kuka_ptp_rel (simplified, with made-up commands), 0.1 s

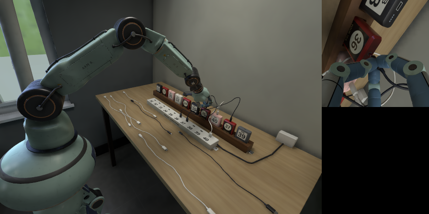R joints 12 46 79 32 15 -39, 737 -126 137, 62 0 -79, 79 0 62, 1, tips 0 -4 145, 9 4 145, -11 4 145. Torso joints 314. Base. Camera 29 -621 556, 53 70 -48, 81 -59 3

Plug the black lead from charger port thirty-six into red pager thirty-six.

PTP_REL {A1 0.00, A2 0.15, A3 -0.15, A4 0.00, A5 0.00, A6 0.00}
GRIP(2.3)
